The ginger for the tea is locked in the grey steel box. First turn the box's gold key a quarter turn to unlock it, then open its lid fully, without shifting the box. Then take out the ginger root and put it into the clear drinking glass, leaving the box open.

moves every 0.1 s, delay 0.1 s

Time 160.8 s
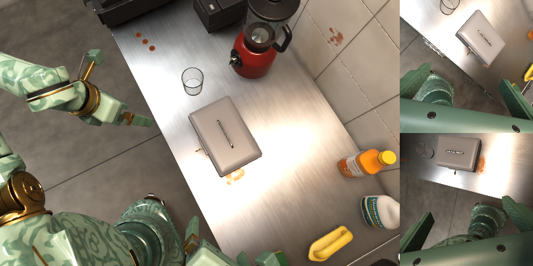C577 R511651230501590544578526443110e535638150 L461664300542590511580470447110e371632316

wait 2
L502502499499503499500
L505505497498507498500
L509508494497511497500
L513510492496514495500e500510503
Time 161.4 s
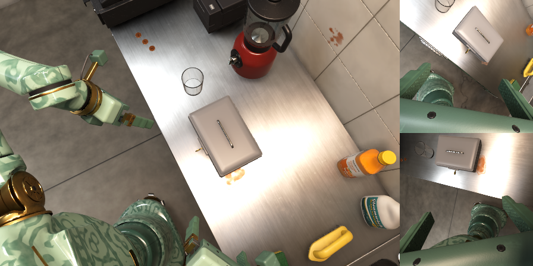C577 R511651231501590544578526443110e535638150 L463666299545589505574467441110e372635317

L516513489494518493500e499515504
L519514486493521490500e500521505
L522514484493523486500e501528506
L525513482493523482500e500531506
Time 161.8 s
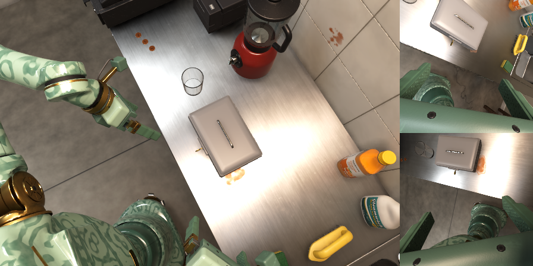C577 R511651231501590544578526443110e535639150 L471672294555582483549452427110e372642319

L527511481492522477500e501535504
L528509481492520473500e501537503
L530506484493517469500e502541501
L531505489494511467500e501544500
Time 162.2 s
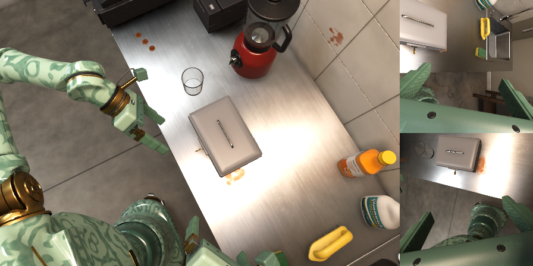C577 R511651230501590544578526443110e535639150 L482676286571556457506435425110e372656320

L531503495495504465500e503544497
L529506502496497466500e502544494
R499499499 L527510509499490468500e503544491
L524518515501484472500e503544489
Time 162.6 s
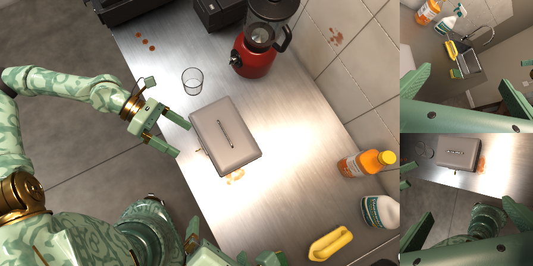C577 R511651231501590544578526443110e535638150 L493678286587520455477435428110e373669319

L520526519504478478500
L515536522506474485500e503541484
L509544521508472492500e503540481
L504553518509472499500e503537480
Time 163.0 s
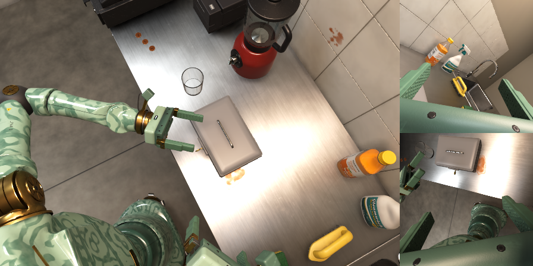C577 R511651231501590544578526443110e535638150 L501690293599495484484446417110e375687314

L499559512511473506500e504533479
L495563506512476512500e504530479
L490562499512480516500e504527479
L487559493512484518500e504524480
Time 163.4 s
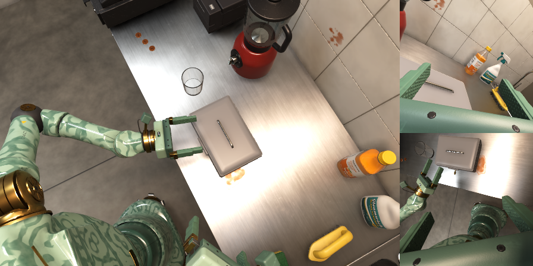C577 R511651230501590544578526443110e535638150 L499717297597507523524464410110e376704303

L485554489511487520500e504521481
L485548486510490520500
L485541484509493518500
L486532485507496515500
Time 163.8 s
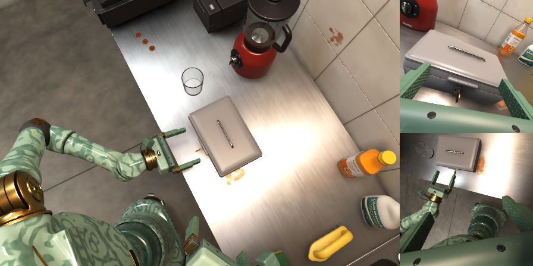C577 R511651230501590544578526443110e535638150 L493738291588528540544488411110e378713295

L488524488505498513500
L492517491504499510500
L496509495
L498503498501500502500
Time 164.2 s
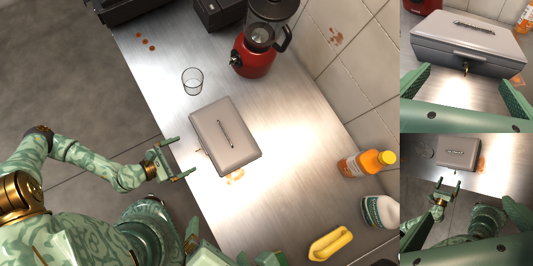C577 R511651230501590544578526443110e535638150 L489745287582537543547500412110e378715292

hold
hold
hold
L503502501499500500463
L505505502499500500460
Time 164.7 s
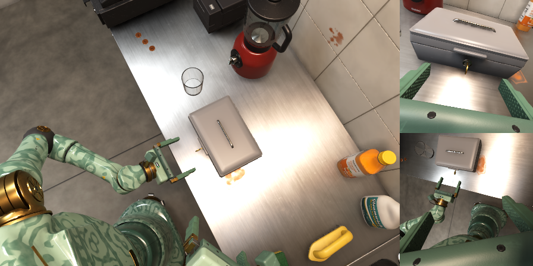C577 R511651230501590544578526443110e535638150 L490746287582538543547500412101e379715292

L508508503500501500460
L510510504500501500460
L512511505500501500460
L512510506500501500480
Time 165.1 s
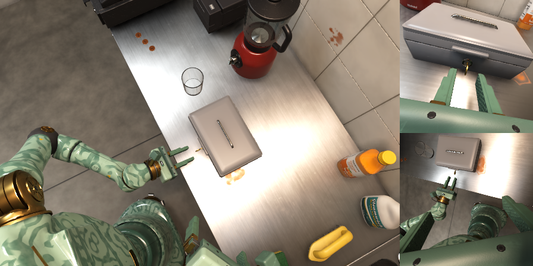C577 R511651230501590544578526443110e535638150 L493749289582538542546500411021e381716292

L512508506
L512506505
L510505504
L508503504498500499497
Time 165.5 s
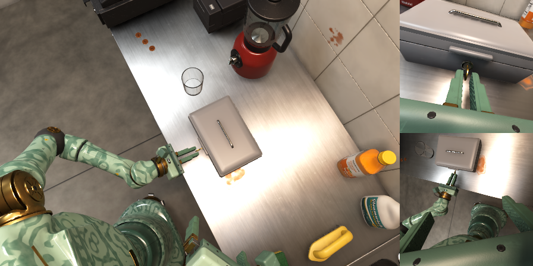C577 R511651230501590544578526443110e535638150 L499753291583538542545500411012e386718292

L504502502492497496500
L501500500484493492500
L499500499474488487500
L499499500467485483500
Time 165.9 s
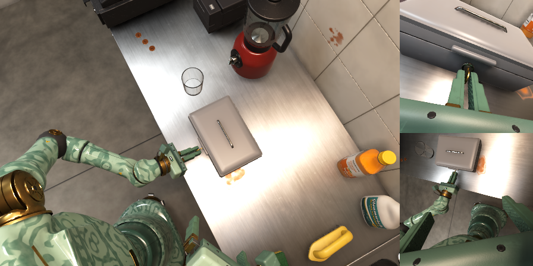C577 R511651231501590544578526443110e535638150 L500754292583538541550482415008e386719290

L499500500463483481500
L499499500462483481497
L498499500461482481500
L498499501461482481500
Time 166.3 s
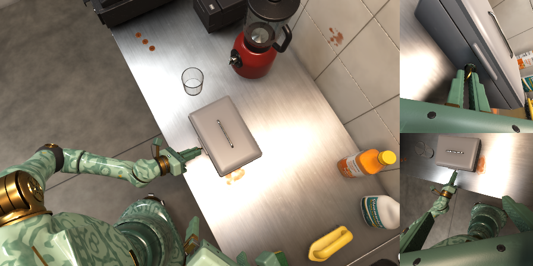C577 R511651230501590544578526443110e535638150 L500754291583538541555431452009e383724280

L498500501462482481500
L498500501462482481500
L498501501461481481500
L497502501462482482500
